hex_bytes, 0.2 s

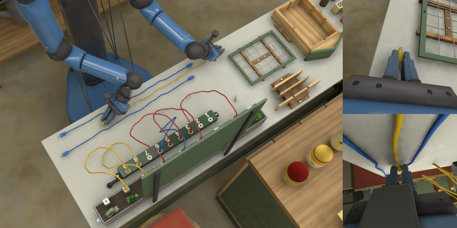R -192 1596 605, -53 66 -54, 69 -3 -72, 12. L 316 1596 968, 62 65 43, 58 -2 -81, 12. Base. Camera 1620, 5 93 37, 100 -6 0

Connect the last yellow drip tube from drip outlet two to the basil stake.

7618057526E78A18B7FFF8A681875578579B774FFF800800800
